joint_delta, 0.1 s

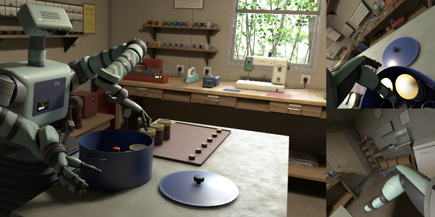R joints 87 94 -104 122 25 -80 -141, 554 -426 208, 92 18 -34, 19 -98 0, 81, tips 13 -10 103, 20 86 105, 5 88 105. L joints 119 35 -94 108 -136 112 -86, 458 19 209, 0 -1 -100, -83 -56 0, 81, tips 13 9 103, 20 -85 105, 5 -88 106. Torso joints 239. Base. Camera 979 -1097 571, -34 91 -23, 93 35 5

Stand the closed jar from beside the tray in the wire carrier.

R502500501500503500498500t500499500i500502500m500500500 L505566487514511560517500t500500500i500497499m500499500 T499 B500500500
